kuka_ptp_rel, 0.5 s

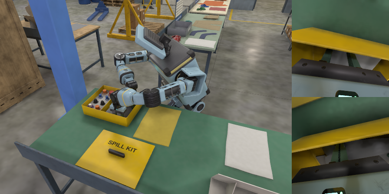R joints 121 10 -104 105 88 -76 140, 404 17 20, 0 0 -100, 70 72 0, 3. L joints 127 22 -114 88 -82 69 109, 544 101 21, 0 -1 -100, 71 -70 1, 43. Torso joints 371. Base. Camera 753 1164 996, -30 -75 -59, -92 38 -1

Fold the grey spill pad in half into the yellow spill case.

R: GRIP(1.1)
L: PTP_REL {A1 -0.19, A2 -0.83, A3 0.15, A4 -1.18, A5 0.26, A6 0.36, A7 -0.23}
L: GRIP(32.1)
